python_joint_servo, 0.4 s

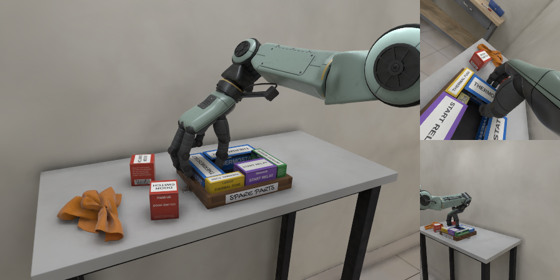R joints 14 24 69 38 -88 -85, 633 -10 47, 2 1 -100, 34 94 2, 60, tips 20 17 149, 31 95 150, 8 96 150, -13 49 79. Torso joints 786. Camera 186 427 339, 65 -67 -35, -71 -70 1
arm.servo_j([0.252, 0.422, 1.199, 0.661, -1.544, -1.475])
arm.gripper.move(0.060)
arm.move_thumb(0.020, 0.017, 0.149)
arm.move_index(0.031, 0.095, 0.150)
arm.move_middle(0.008, 0.096, 0.150)
arm.move_ring(-0.013, 0.049, 0.079)
torso.move(0.786)

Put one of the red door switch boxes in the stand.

arm.servo_j([0.246, 0.395, 1.313, 0.654, -1.577, -1.379])
arm.gripper.move(0.062)
arm.move_thumb(0.020, 0.015, 0.149)
arm.move_index(0.031, 0.097, 0.150)
arm.move_middle(0.008, 0.097, 0.150)
arm.move_ring(-0.013, 0.049, 0.080)
